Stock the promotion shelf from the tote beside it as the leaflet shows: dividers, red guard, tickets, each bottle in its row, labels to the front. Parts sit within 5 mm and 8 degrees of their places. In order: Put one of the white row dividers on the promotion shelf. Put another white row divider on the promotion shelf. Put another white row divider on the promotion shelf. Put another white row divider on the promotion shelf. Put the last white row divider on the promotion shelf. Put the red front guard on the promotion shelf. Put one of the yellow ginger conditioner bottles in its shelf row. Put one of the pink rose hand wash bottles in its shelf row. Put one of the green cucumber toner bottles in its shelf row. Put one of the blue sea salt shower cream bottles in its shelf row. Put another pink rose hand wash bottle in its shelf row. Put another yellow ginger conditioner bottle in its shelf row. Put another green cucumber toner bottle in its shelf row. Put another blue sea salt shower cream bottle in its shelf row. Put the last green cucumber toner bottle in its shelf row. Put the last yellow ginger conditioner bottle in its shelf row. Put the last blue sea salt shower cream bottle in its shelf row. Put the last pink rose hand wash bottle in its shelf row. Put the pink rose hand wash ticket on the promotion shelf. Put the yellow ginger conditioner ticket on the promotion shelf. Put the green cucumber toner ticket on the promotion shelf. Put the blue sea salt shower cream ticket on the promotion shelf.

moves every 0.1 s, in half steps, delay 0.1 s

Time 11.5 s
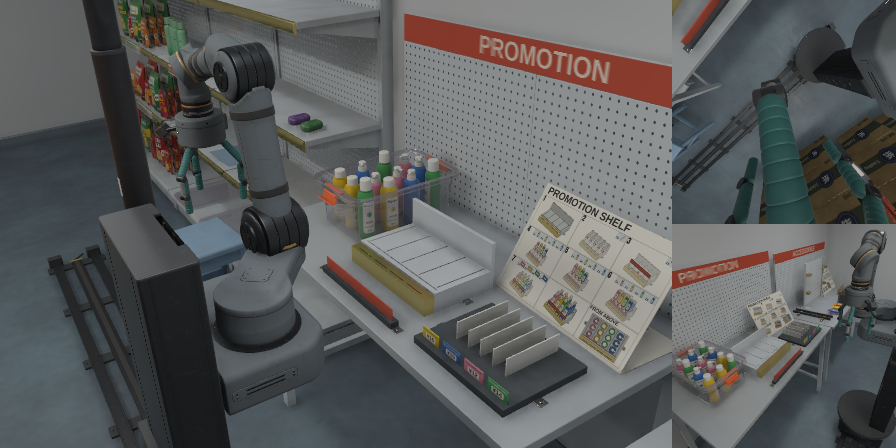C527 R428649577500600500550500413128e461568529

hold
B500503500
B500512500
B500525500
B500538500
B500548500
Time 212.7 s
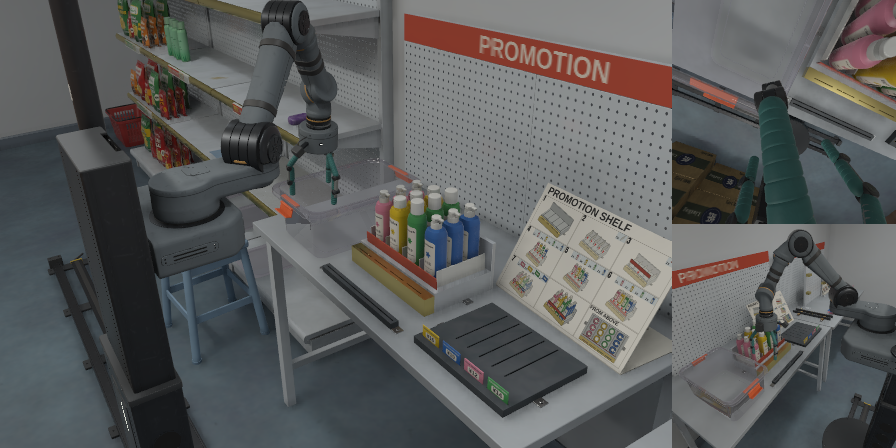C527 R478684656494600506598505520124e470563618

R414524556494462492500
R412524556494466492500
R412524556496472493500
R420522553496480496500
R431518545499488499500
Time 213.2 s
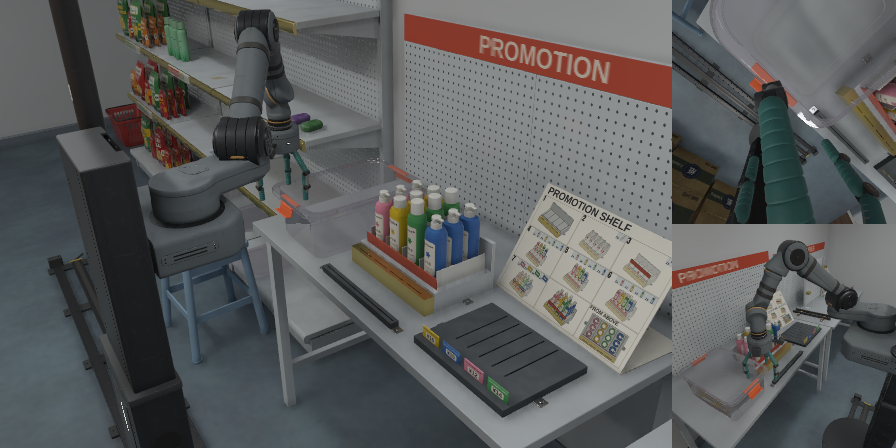C527 R453691672500600499588500548124e452571634

R448514536500494500500
R465508524
R483504512
hold
hold
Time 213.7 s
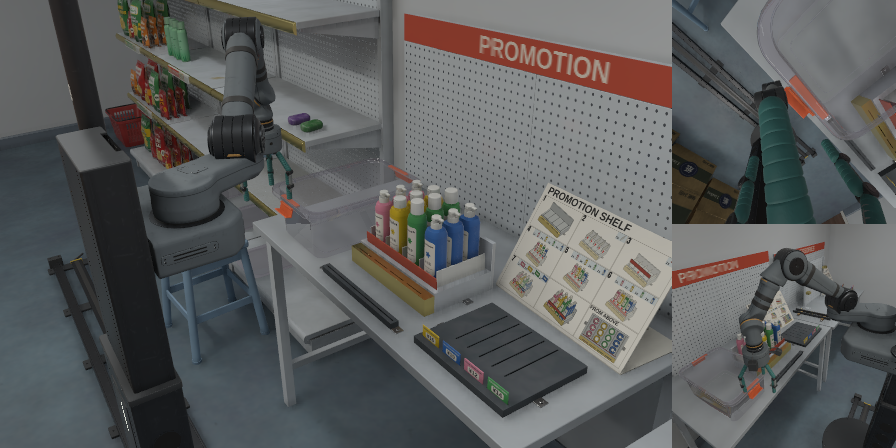C527 R447692677500600499587500549124e445574639

hold
R496518504
R490538507500502500500
R490550507
R496550504500502500500
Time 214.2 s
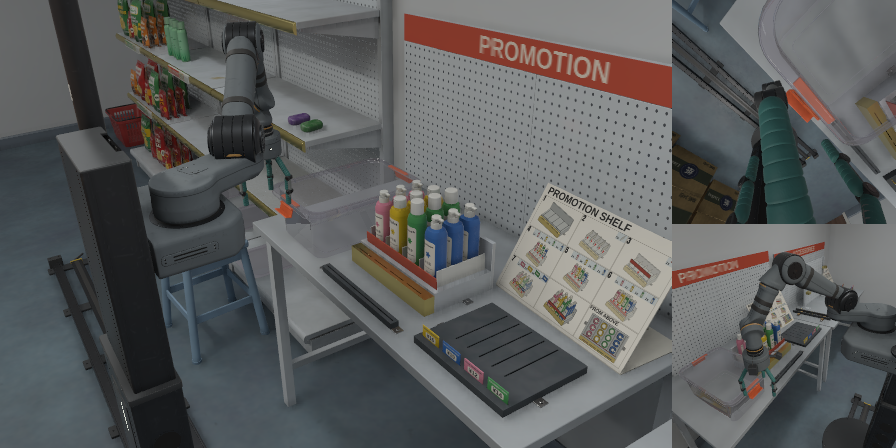C527 R446699678500600499587501549124e445579642

R506538506
R516524507
R523510511
R527502515
R534500519
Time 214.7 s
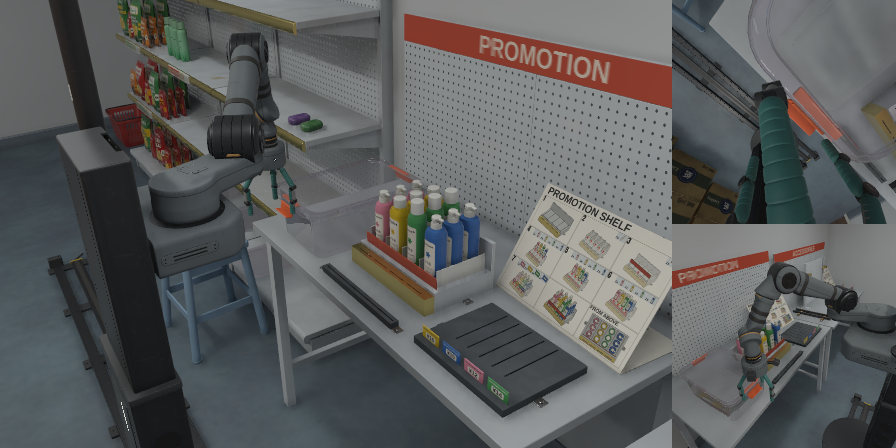C527 R450705680500600499588501548124e447584645

R540500522
R544500526
R544500526501500499500
R543500525
R543500525
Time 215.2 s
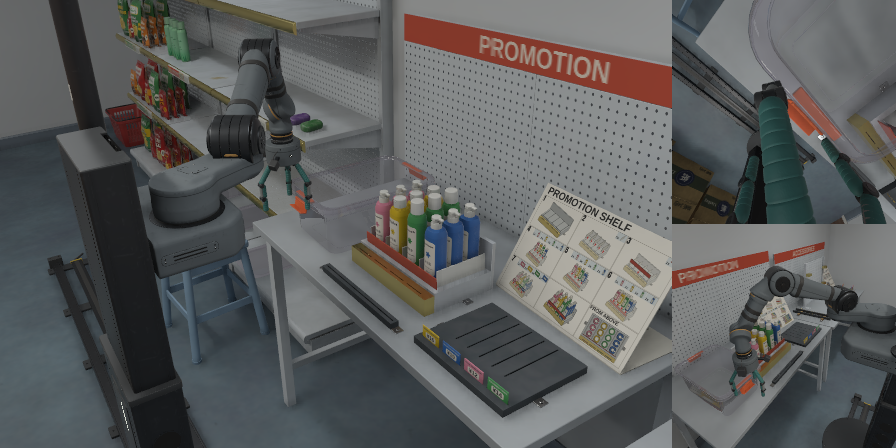C527 R461705687500600499588500548124e454589647

R543500525
R543500525
R543500525
R541500524
R533500518
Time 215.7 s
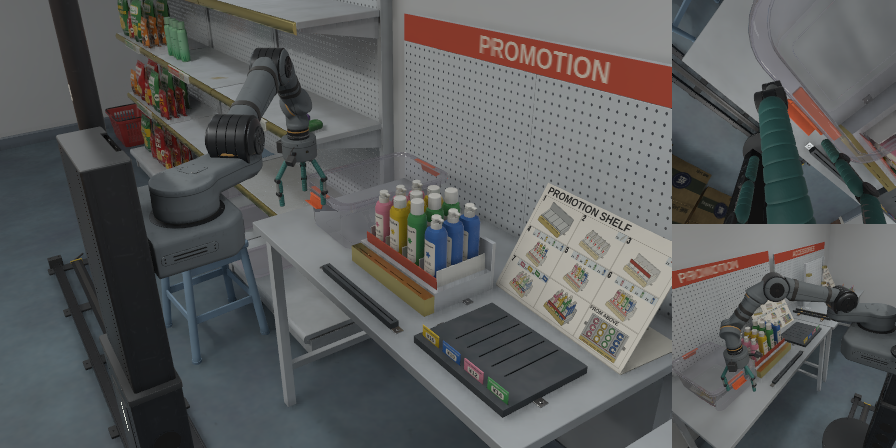C527 R473705694500600499588501548124e460596649

R523500514
R517500511
R513498510
R504488504
R496474499
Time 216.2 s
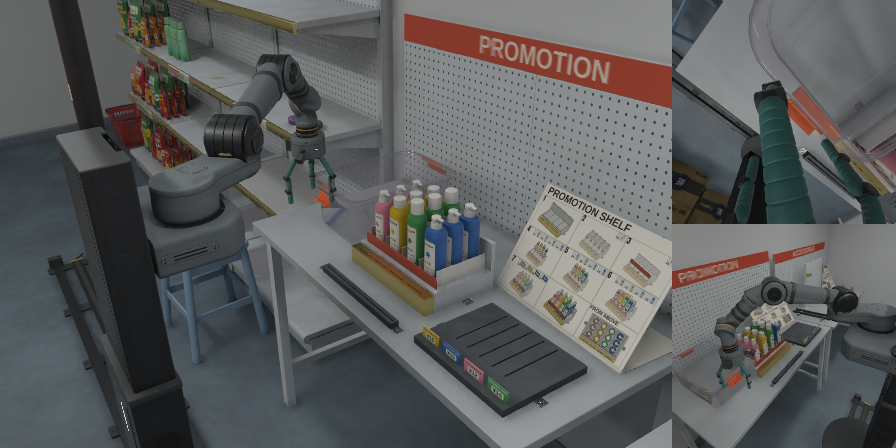C527 R476703696500600499588500548124e462598649

R494450494
R496430496
R499416499
R499414499
R497414500
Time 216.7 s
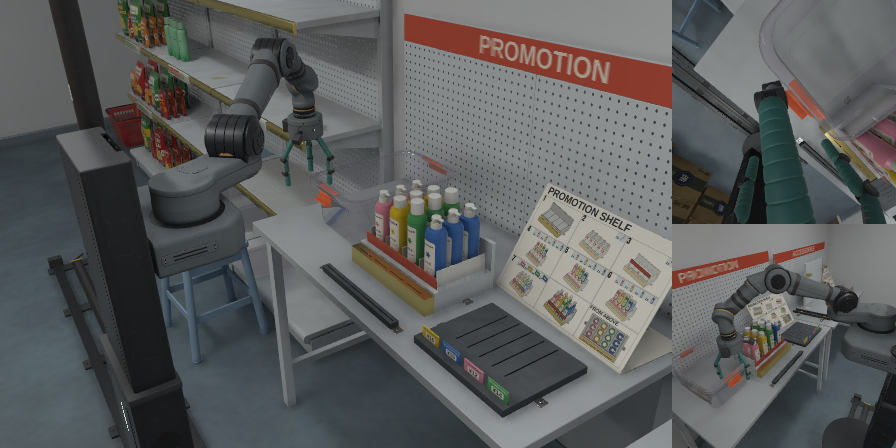C527 R476685695501600500588499548124e460585644

R497420500
R500436500
R500456500
R500478500
hold
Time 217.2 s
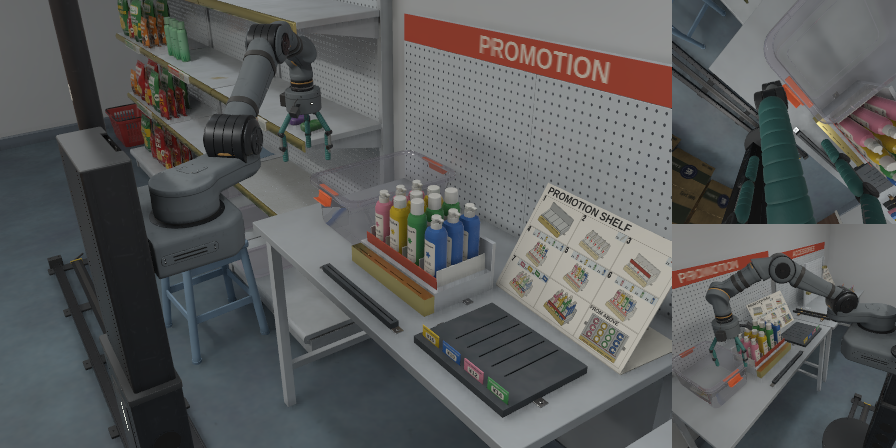C527 R475670695500600500588500548124e459578641

hold
hold
hold
R508504483
R521510462500500500493
R535516439
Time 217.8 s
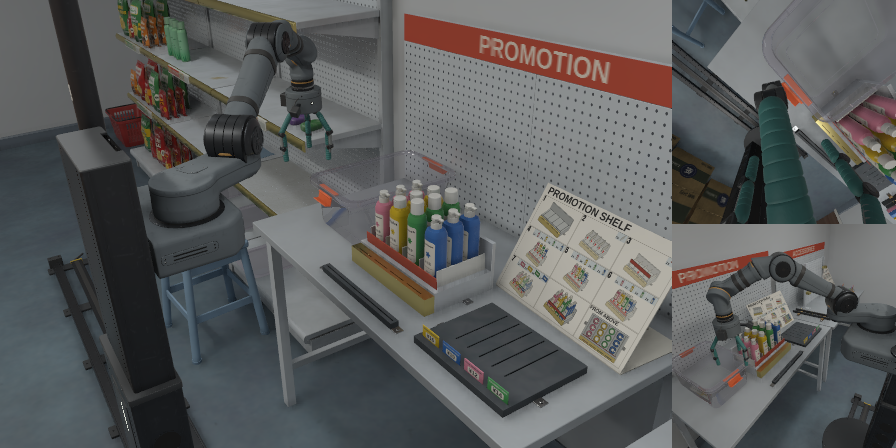C527 R477671691501600499588500548123e461576639

R543520422500500500482
R548524407
R550524403499500501478
R551524405
R551524405497500500480
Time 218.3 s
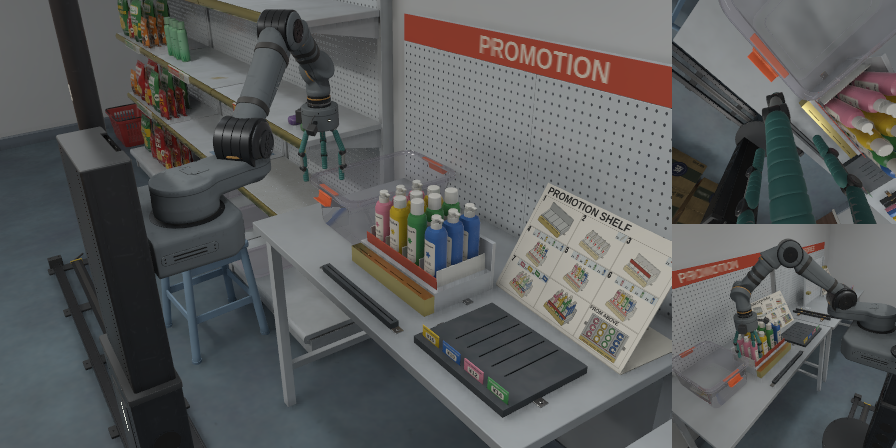C527 R491678665500600500588500548090e471568625

R551526402
R551526402496500499477
R553524403
R553526403496500499479
R553526400496500499500
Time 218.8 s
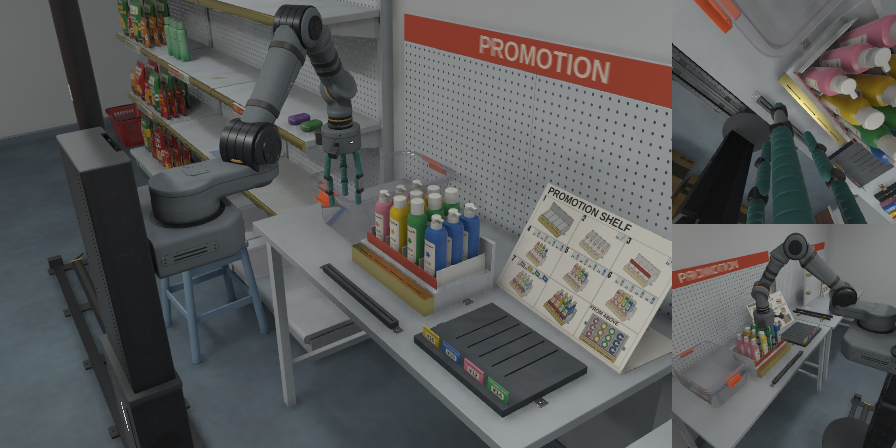C527 R504685641501600498588500548061e482565612

R553526403494500497477
R551526402
R551526402496500499480
R553524403497498497500
R553524403496500496500
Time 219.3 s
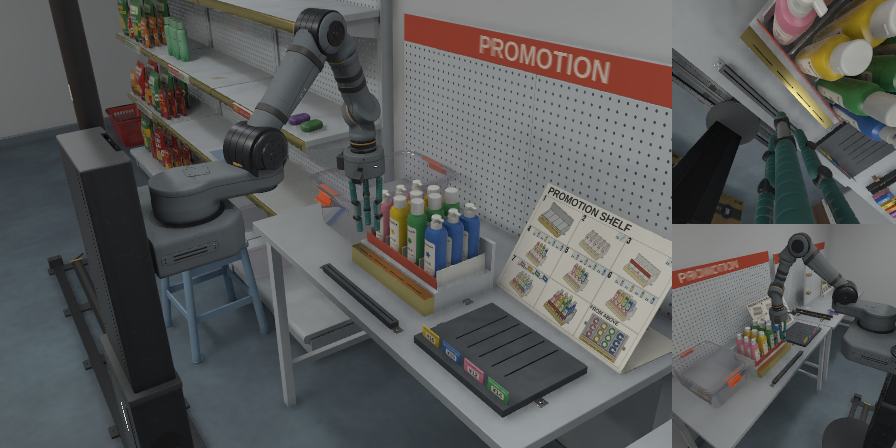C527 R518692614503600495587500549027e495566599

R553524403494500497500
R551526405
R553526403497500497500
R553524400496500496500
R553524403
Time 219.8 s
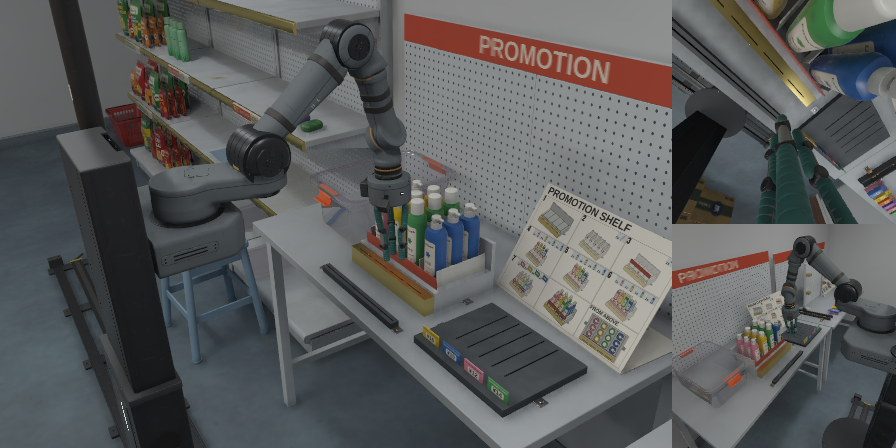C527 R532699587505600492587500549026e508571583

R553524406496498499500
R554524402494498497500
R553524403
R554524402497500497500
R554524402496500496500
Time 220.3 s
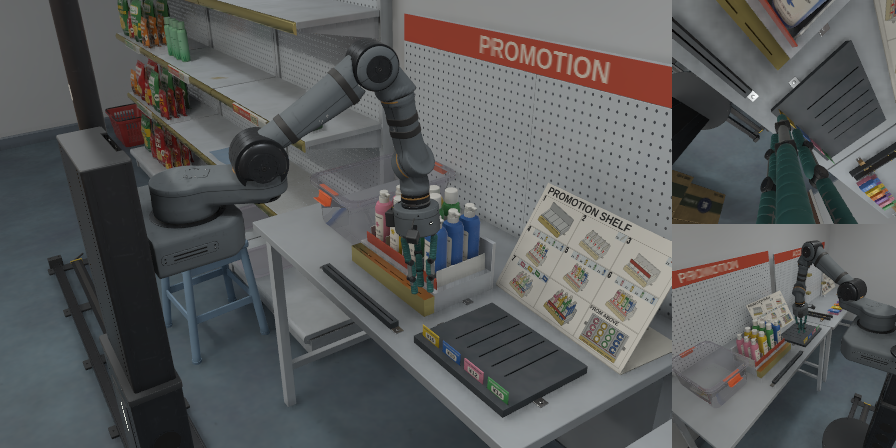C527 R545706561506599489586500550026e519578564

R554524405
R554524405497500497500
R555522403497500497500
R554524402497500497500
R550526409497500497500
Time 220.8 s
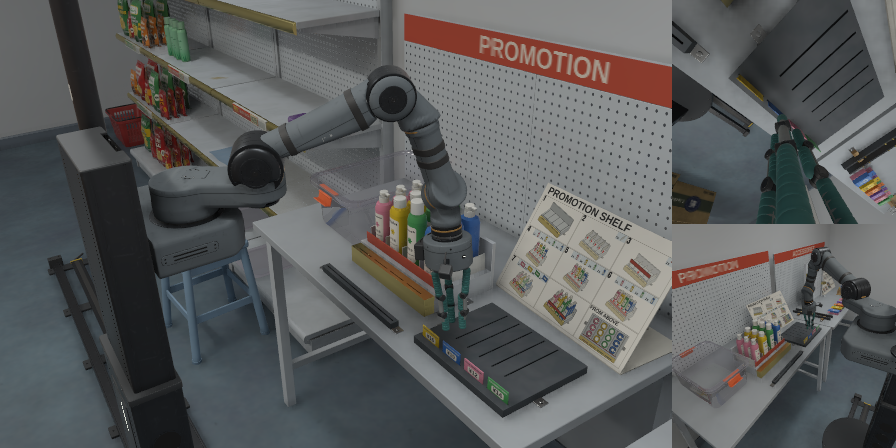C527 R559713534507599487586501550026e526588545

R543526425
R531528449
R517528472
R507516490
hold
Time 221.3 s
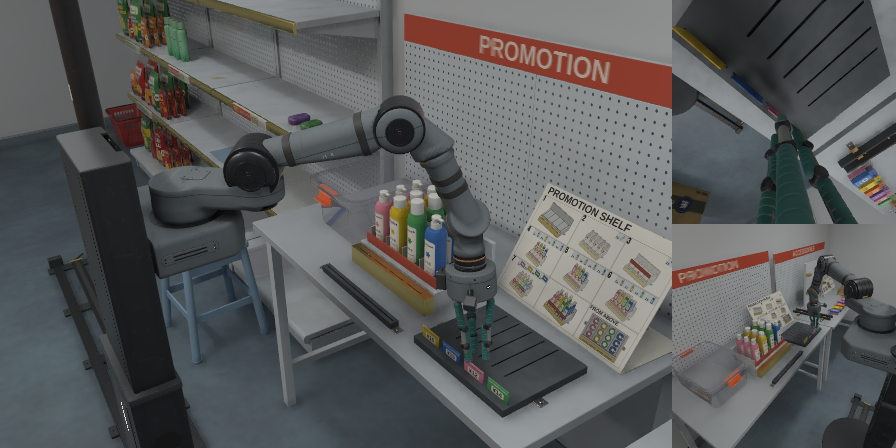C527 R566720522507599486586500550026e528598536

R501500501
hold
R500502500
R501514501
R503530503
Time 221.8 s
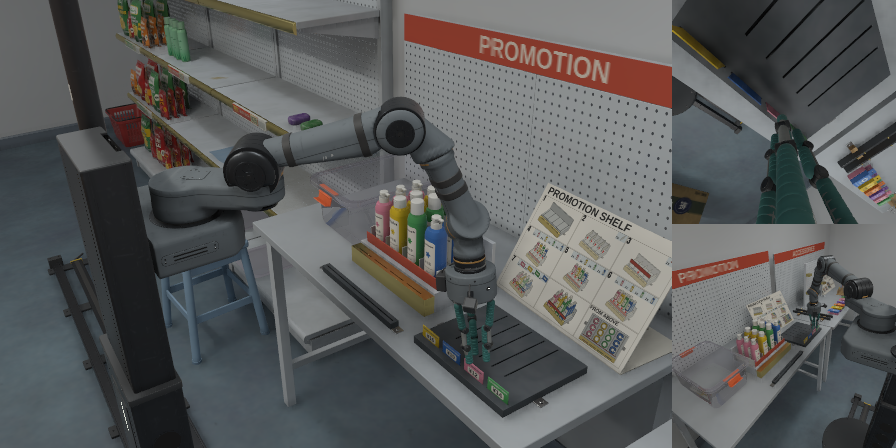C527 R566722522508599486586500550026e529599536

R501534501
R501530501
R500518500
hold
hold
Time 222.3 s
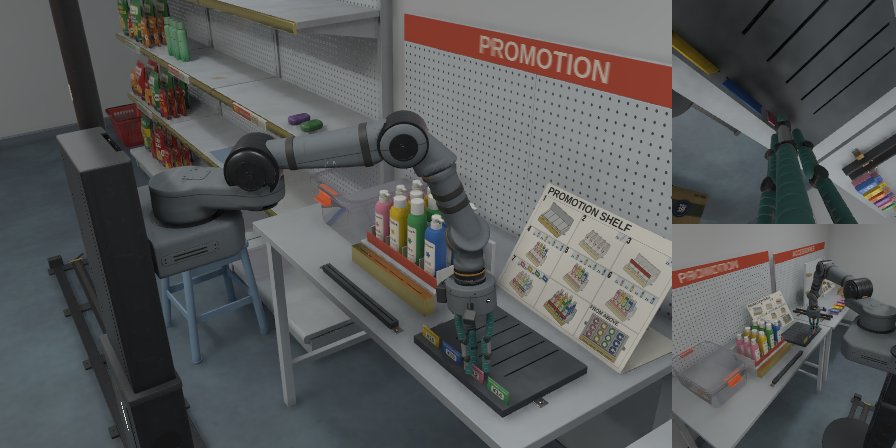C527 R566727522508599486586500550026e530604536

R500500500500500500474
R500500500
hold
hold
hold
hold
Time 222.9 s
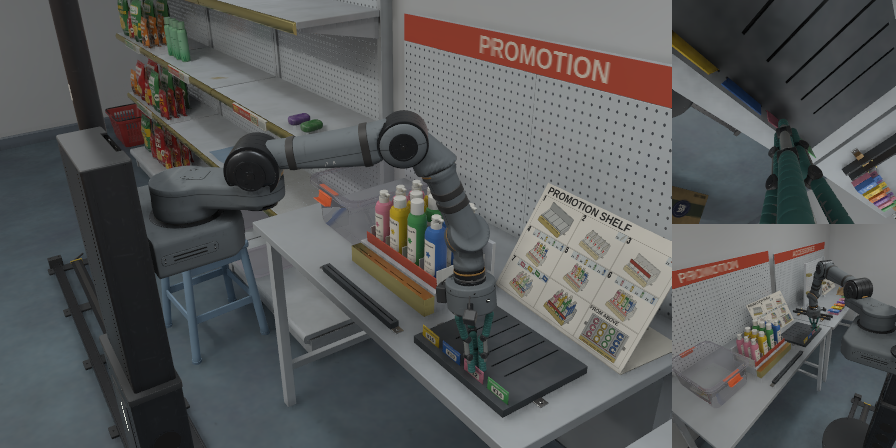C527 R566727522508599486586500550008e530604536

hold
hold
hold
hold
R500480500
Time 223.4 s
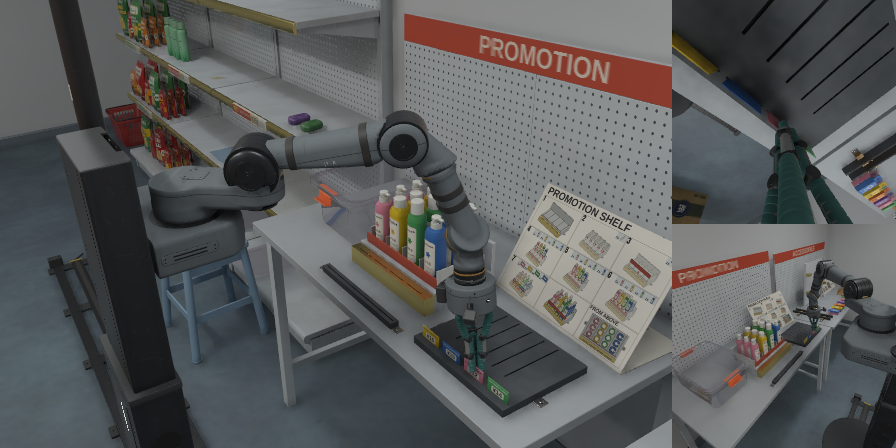C527 R566727522508599486586500550006e530604536

R499458501
R496434507
R490424521
R474442553501500501500
R459470583
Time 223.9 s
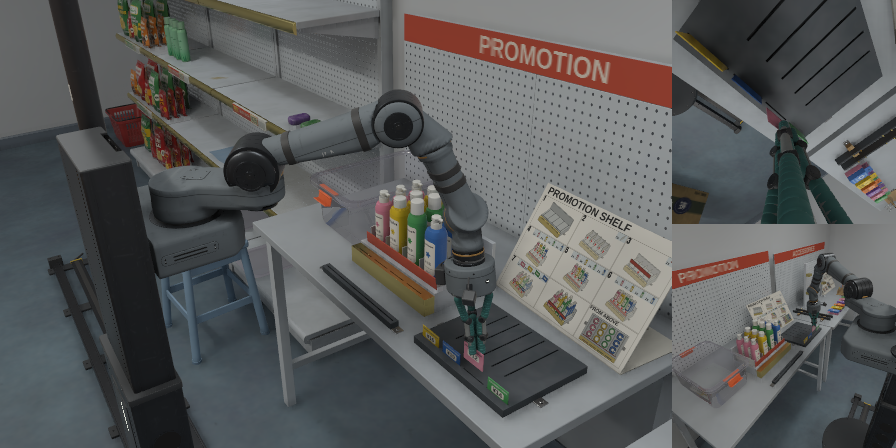C527 R564712527509599487586499550006e526589540

R453488597503500503500
R450496600
R449498598503500503500
R449498598504500501500
R447498600
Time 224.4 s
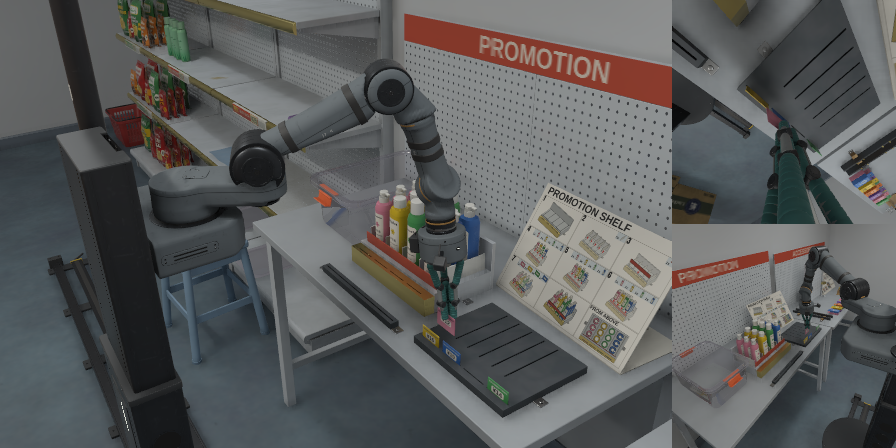C527 R553710551508599488586499551006e522582559

R449498598503500503500
R447498597503500503500
R449498598504500501500
R449498598504500501500
R449500595504500501500
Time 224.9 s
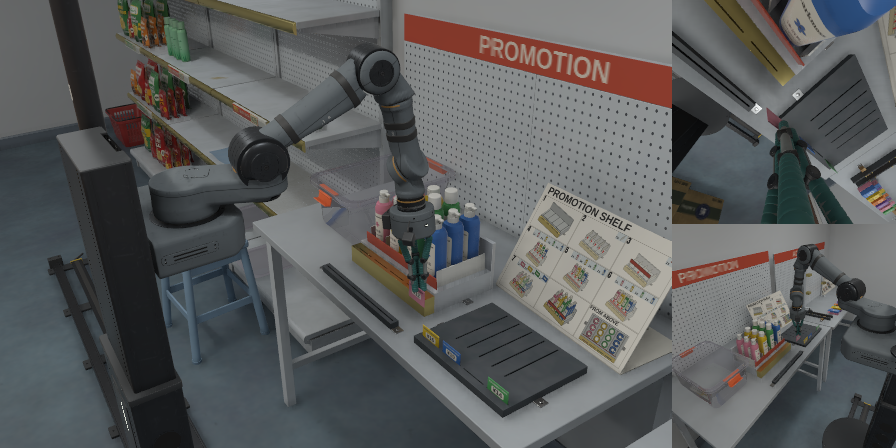C527 R539709578508599491586498551006e515579580

R450498597504500501500
R449498598504500501500
R449498598503500503500
R450498597503500503500
R450498597504500501500
